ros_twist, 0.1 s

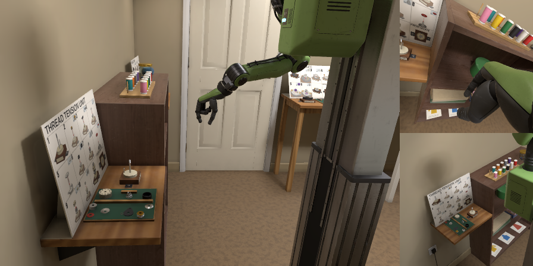R 306 -316 174, 6 6 -100, 89 -46 2, 14, tips 15 26 124, 15 67 126, 6 44 74, -10 40 66. Base. Camera 397 796 516, -6 -94 -34, -100 5 4

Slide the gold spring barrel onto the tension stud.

twist: {linear: {x: 0.000, y: 0.005, z: -0.004}, angular: {x: 0.00, y: 0.00, z: 0.00}}
gripper: {position: 0.015}
thumb: {thumb_x: 0.000, thumb_y: 0.000, thumb_z: 0.000}
index: {index_x: 0.000, index_y: 0.000, index_z: 0.000}
middle: {middle_x: 0.000, middle_y: 0.000, middle_z: 0.000}
ring: {ring_x: 0.000, ring_y: 0.000, ring_z: 0.000}
cmd_vel: {linear: {x: 0.000, y: 0.000}, angular: {z: 0.61}}
